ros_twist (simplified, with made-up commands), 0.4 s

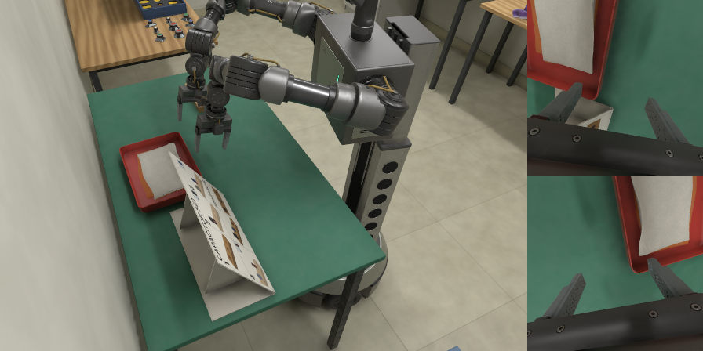R 582 -194 133, 21 12 -97, 94 26 23, 91. L 531 -5 133, 21 11 -97, -94 -25 -24, 92. Base. Camera 555 1035 1032, -14 -69 -71, -98 20 0

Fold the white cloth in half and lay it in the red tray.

right_twist: {linear: {x: -0.138, y: -0.041, z: 0.079}, angular: {x: -0.18, y: 0.26, z: -0.03}}
right_gripper: {position: 0.110}
left_twist: {linear: {x: -0.138, y: -0.032, z: 0.079}, angular: {x: -0.17, y: 0.23, z: -0.03}}
left_gripper: {position: 0.110}
cmd_vel: {linear: {x: 0.000, y: 0.000}, angular: {z: 0.000}}
